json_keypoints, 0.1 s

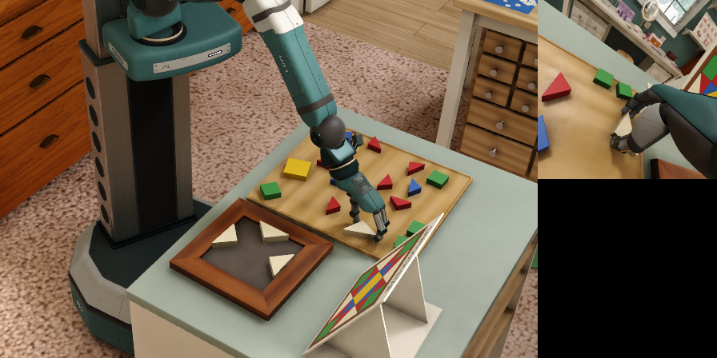R 713 184 27, 1 6 -100, 99 17 2, 47, tips 15 16 125, 24 78 126, 6 78 125. Base. Camera 1789 -756 1352, -64 41 -65, 51 86 4
{"arm": {"points": [711.0, 176.5, 146.8, 679.8, 178.6, 26.3, 745.4, 189.8, 27.8], "thumb": [15.0, 16.2, 124.6], "index": [23.6, 77.7, 125.6], "middle": [6.3, 78.0, 125.3]}, "base": [0.0, 0.0, 0.000]}

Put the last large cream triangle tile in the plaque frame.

{"arm": {"points": [710.4, 182.2, 146.8, 679.3, 178.2, 26.2, 744.7, 193.0, 27.5], "thumb": [15.0, 15.2, 124.5], "index": [23.6, 77.9, 125.6], "middle": [6.3, 78.2, 125.3]}, "base": [0.0, 0.0, 0.001]}
